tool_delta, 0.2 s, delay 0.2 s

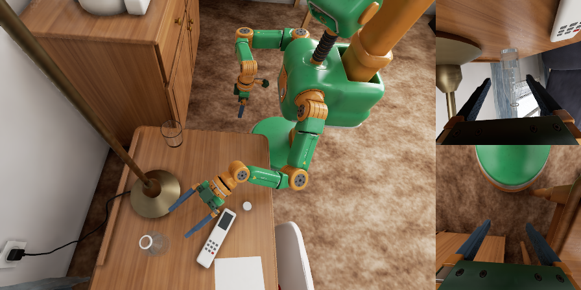R 133 755 599, 0 100 0, -6 0 -100, 80. L -85 657 90, -75 34 -57, 60 -2 -80, 80. Camera 1235, 4 88 47, 100 -4 0

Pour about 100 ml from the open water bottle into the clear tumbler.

R500500500 L502506539500500499500
